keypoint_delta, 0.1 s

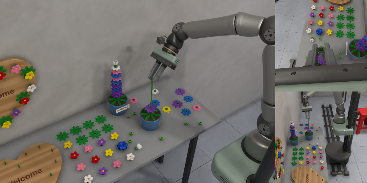R 71 765 954, -51 71 -49, -69 0 72, 15. Camera 1050, 1 66 75, 100 -1 0

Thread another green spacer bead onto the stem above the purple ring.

R500539500497500503504500496
